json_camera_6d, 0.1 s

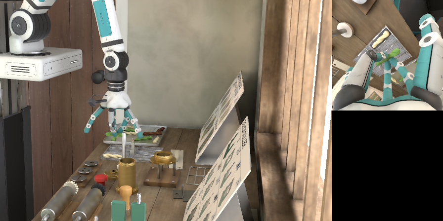R -176 73 1853, -2 97 24, 26 -23 94, 10, tips 0 -14 147, 97 -31 140, 8 10 147, -7 10 147, -98 -32 140. Base. Camera 1423, 2 -97 -24
{"arm": {"position": [-0.176, 0.073, 1.853], "rotation": [-0.966, -0.083, 0.245, 0.258, -0.228, 0.939], "gripper": 0.010, "thumb": [0.000, -0.014, 0.147], "index": [0.097, -0.031, 0.140], "middle": [0.008, 0.010, 0.147], "ring": [-0.007, 0.010, 0.147], "little": [-0.098, -0.032, 0.140]}, "base": [0.000, 0.000, 0.000]}

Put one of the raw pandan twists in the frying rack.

{"arm": {"position": [-0.177, 0.079, 1.850], "rotation": [-0.980, -0.070, 0.187, 0.199, -0.233, 0.952], "gripper": 0.000, "thumb": [0.000, -0.009, 0.145], "index": [0.097, -0.031, 0.140], "middle": [0.006, 0.008, 0.145], "ring": [-0.006, 0.007, 0.145], "little": [-0.097, -0.032, 0.140]}, "base": [0.000, 0.000, 0.000]}
